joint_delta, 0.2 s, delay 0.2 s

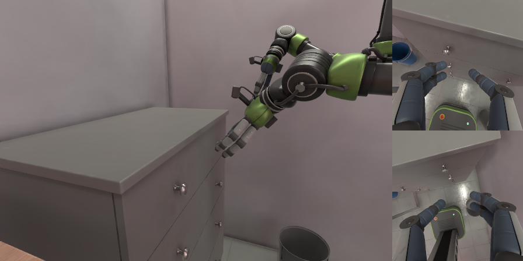R joints 24 -8 129 46 -107 87, 439 -282 271, 34 -5 -94, -15 -99 0, 45, tips 0 -32 145, 12 31 147, -12 31 147. L joints -18 -19 113 28 -44 91, 486 99 170, 66 12 -74, 18 -98 0, 40, tips 0 30 146, 12 -28 147, -12 -28 147. Torso joints 741. Base. Camera 384 573 328, 34 -91 -24, -94 -35 -2

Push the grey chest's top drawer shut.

R500500500500500500501t500500500i500500500m500500500 L504488534498460519499i500500500m500500500 B500500500
